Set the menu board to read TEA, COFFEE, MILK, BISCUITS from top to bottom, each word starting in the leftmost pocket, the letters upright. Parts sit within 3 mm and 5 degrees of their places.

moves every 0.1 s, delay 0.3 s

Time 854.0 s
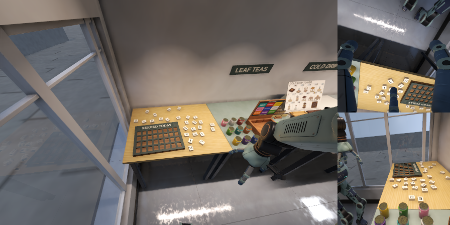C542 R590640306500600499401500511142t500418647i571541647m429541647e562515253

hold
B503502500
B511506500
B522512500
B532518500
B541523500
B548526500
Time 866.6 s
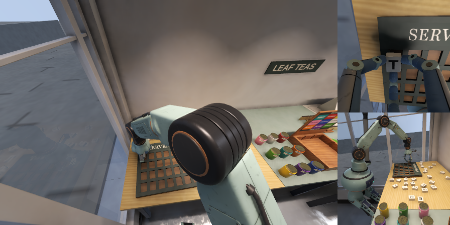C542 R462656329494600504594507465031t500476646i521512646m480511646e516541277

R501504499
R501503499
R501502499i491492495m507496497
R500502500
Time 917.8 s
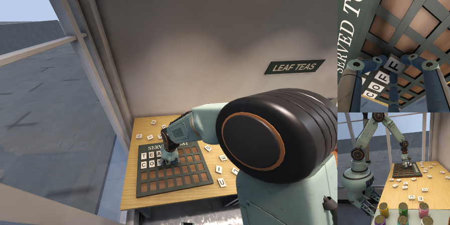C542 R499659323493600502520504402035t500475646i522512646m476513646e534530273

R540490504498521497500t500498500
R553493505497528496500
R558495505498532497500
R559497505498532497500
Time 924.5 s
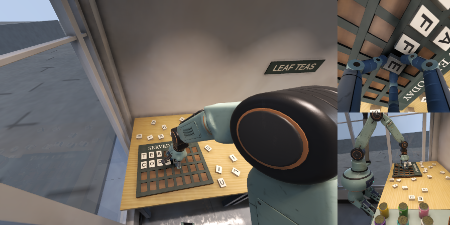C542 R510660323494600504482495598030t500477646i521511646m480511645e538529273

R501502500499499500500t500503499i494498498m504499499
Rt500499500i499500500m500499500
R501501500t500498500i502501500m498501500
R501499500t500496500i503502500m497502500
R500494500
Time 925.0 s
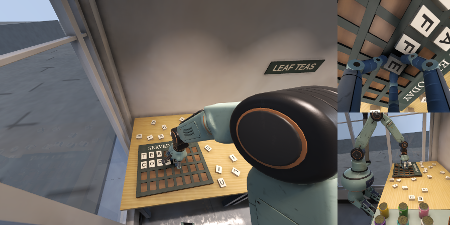C542 R510660323494600503481496598031t500477646i522511646m479511645e538529273

R501488501m499501500
R511486503500498499500t500498500i501501500
R523488507500497499500i501501500m499501501
R538491511499496498500t500498500i501501500m498502501
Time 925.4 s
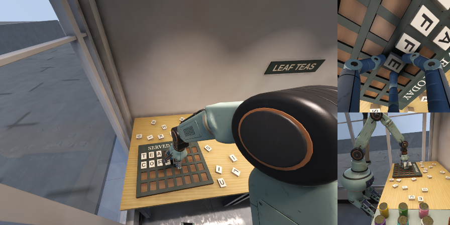C542 R510657323494600503481496598038t500473646i524513646m477513645e539528271

R550493515499494497500
R555495516499494497500
R556497516499494497500i500501500
R557499516499494497500
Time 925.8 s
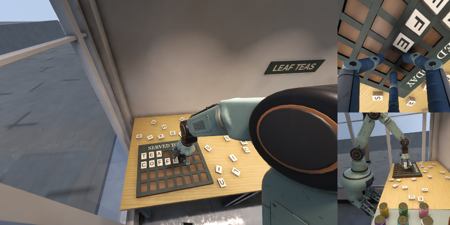C542 R526653328497600502475497597042t500471646i526514646m475514646e545526270

R557499516499494498500
R556499516500494498500
R557499516500493499500
R556500516500493499500
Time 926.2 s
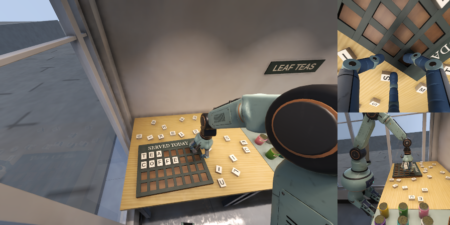C542 R548652334499600500467500594042t500471646i525515646m475514646e551527272

R557501516500494499500
R556500516501494499500
R556500516501494499500
R556501516500494499500
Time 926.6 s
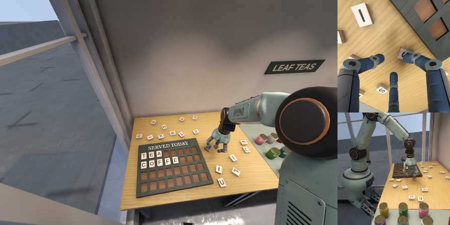C542 R572652341499600500458500591042t500471646i525515646m475514646e560531276

R555502516500494499500
R556502516500494499500
R554502515500494499500
R549506514501495499500
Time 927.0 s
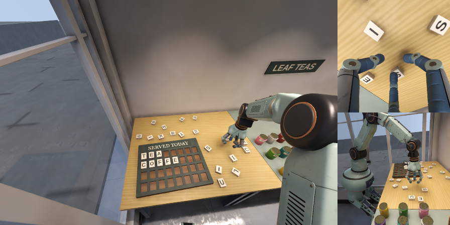C542 R600652350499600500448500586042t500471646i525515646m475514646e573540283

R540511512501496499500
R527512508500497499500
R516511505500498499500
R507507502
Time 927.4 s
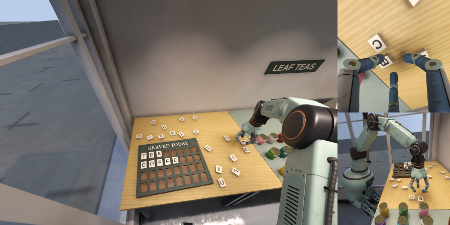C542 R622655356500600500442500581042t500471646i525515646m475514646e584551289

hold
hold
hold
R499509501
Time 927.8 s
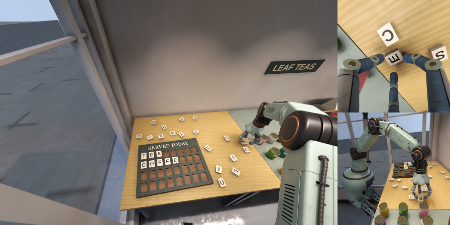C542 R626658357500600500440500580042t500471646i525515646m475514646e587555290

R499517501
R500516501
R500510500
R500505500
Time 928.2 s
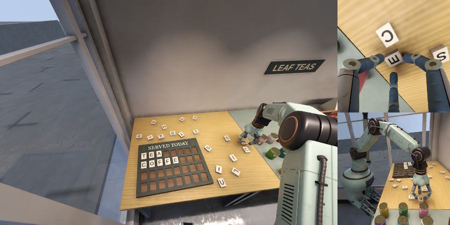C542 R626662357500600500440500580042t500471646i525515646m475514646e587557291

hold
R500500500
hold
Rt500504500i496498500m503498500
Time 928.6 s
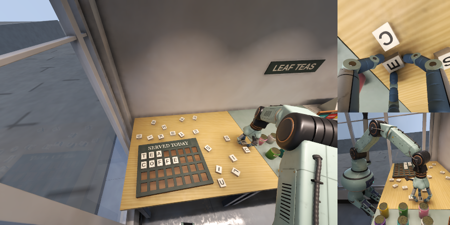C542 R626665357500600500440500580042t500471646i525515646m475514646e588559292

hold
Ri496498500m503498500
Rt500504500i496498500m503498500
Ri496497500m504498500
Rt500501500i498499499m502499499
Rt500503498i494496497m506497497
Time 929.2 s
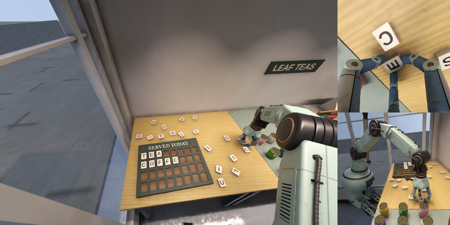C542 R626665357500600500440500580034t500475646i522513647m478513646e588558292

Rt500506497i490494495m509495496
R500498500t500507497i491495496
R500488500m508495497
R498478499i493496497
R489475496500495500500t500507498m508494497
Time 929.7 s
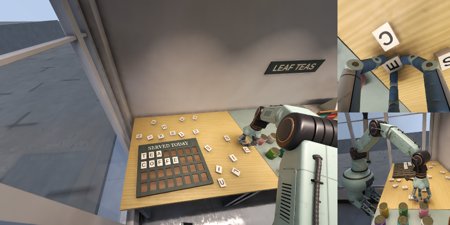C542 R626665357500600500440500580031t500475646i519511646m480512646e588558292

R477475493500489500500
R461481489500483500500i492495497
R448488485500478500500t500507497m508494496
R443494483499475500500
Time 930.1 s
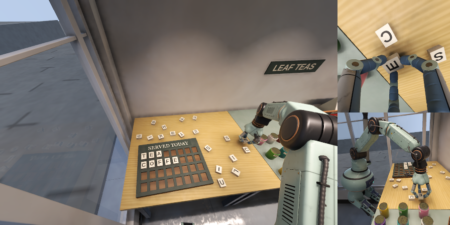C542 R624657357500600500438500578031t500476646i519511646m480512646e585553289

R443497483499475501500
R443498483499475501500
R443499483500475500500
R443500484500475500500
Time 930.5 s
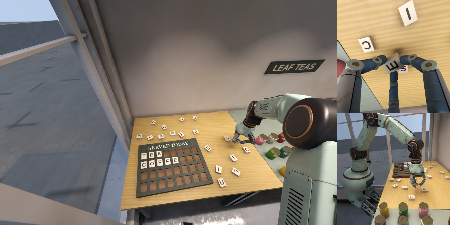C542 R600651350501600500414501551031t500476646i519511646m480512646e571538282

R444500484500475501500
R443500483500475502500
R444501483501476502500
R443501483502475502500m507493496
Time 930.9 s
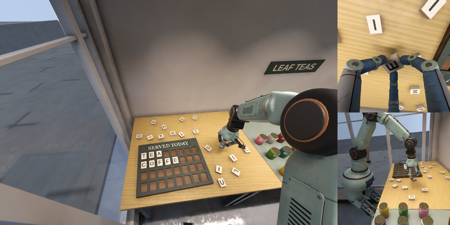C542 R575650342501600501401501515031t500476646i519511646m480512646e561530275

R443501483502475502500
R443502483502475502500
R445503484502476502500
R450505486502478502500
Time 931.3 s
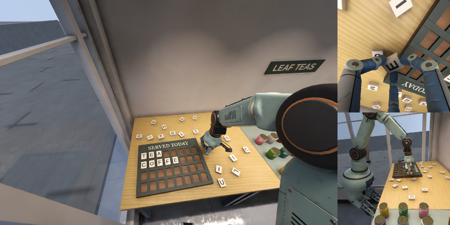C542 R550651334498600503403499477031t500475646i519511646m479511646e552526270

R460506488502482502500t500508497i494495497
R473507492501488501500
R484507495500493501500
R492504499500497501500
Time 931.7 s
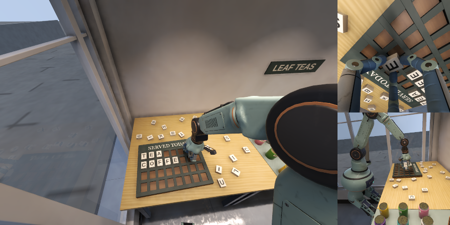C542 R527652327495600505417499445031t500475646i519511646m479511646e546525268

hold
R500500500
hold
R500501500500500500500
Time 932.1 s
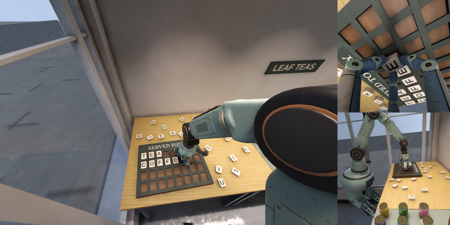C542 R521654326494600505423498437031t500475646i519511646m479511645e544525269

R500506499500499499500
R500511498500498498500
R500510498
R500507499
R501505499
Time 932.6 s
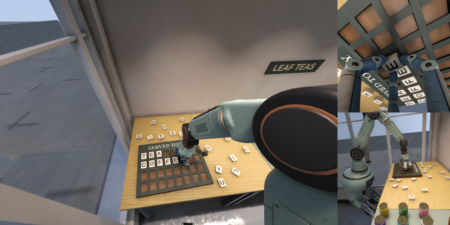C542 R521656325495600505423499436031t500475646i519511646m479511645e543527270

R502503499
R501502499
hold
R500501500i496496498m507494497
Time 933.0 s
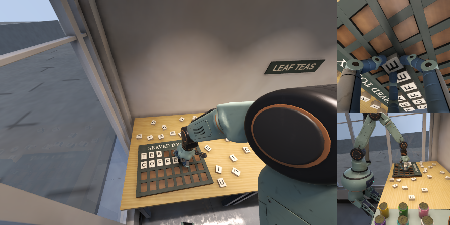C542 R521659325495600505424499435031t500475646i519511646m479511645e543527272

Rt500507498i498497499m506495498
Rt500506498i499497499m505495498
hold
Rt500505498i499498499m504496498
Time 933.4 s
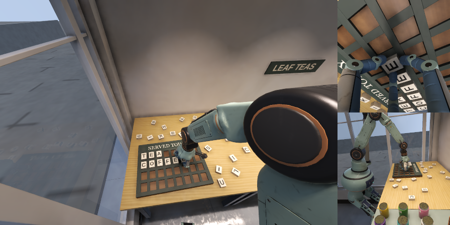C542 R521660325495600505424499435031t500475646i519511645m479511646e543528272

Rt500502500i499499500m501499500
R501500500500499499500t500499500i500501500m499501500
Rt500497500i502502500m497501500
R500498500t500497500i503502500m498501500
R500493500
R501488502
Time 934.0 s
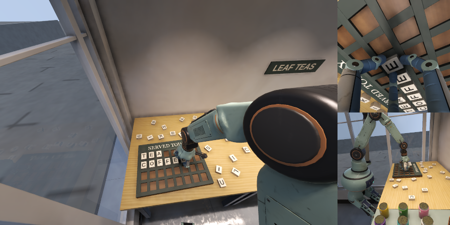C542 R521660325496600505424500435034t500474646i520511646m477512646e543528272

R506487511499502500500i503501500m499501500
R512488523498504499500t500499500
R519490538497507497500i502501500m499502500
R526492552496510497500
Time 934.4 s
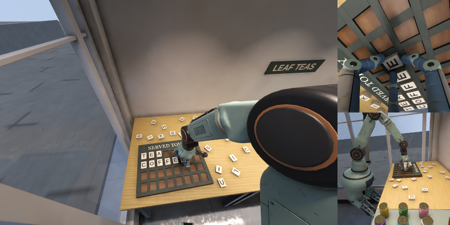C542 R521657325496600505424500435038t500472646i522513646m476513646e543526270

R529495557497510498500
R530498558499510499500i501501500
R529500557501511500500
R529502556501511500500
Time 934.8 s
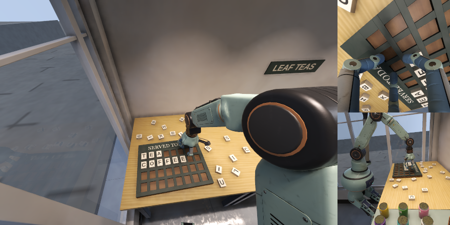C542 R531652344499600500417499445042t500471646i525514646m475514646e546534281

R526507550501509499500
R520512541501507499500
R514513529501505500500
R508512517501503500500
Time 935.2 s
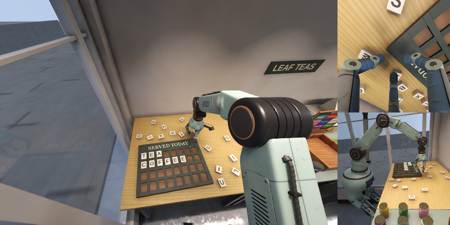C542 R542652366500600499410499457043t500471646i525515646m475515646e549546291

R504507508
R501502502501501500500
hold
hold
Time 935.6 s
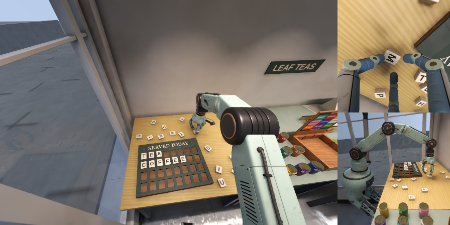C542 R549658379500600499407500464043t500471646i526515646m475515646e552559300

R499509500
R499517500500499500500
R500516500
R500511500
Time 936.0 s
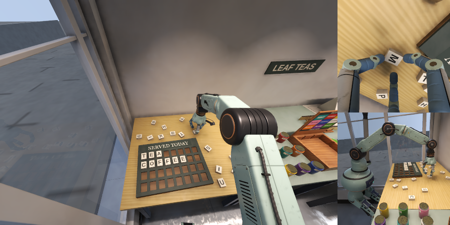C542 R549658380500600500406500465043t500471646i526515646m475515646e552560301

R500505500
hold
hold
Rt500504500i497498500m504498500
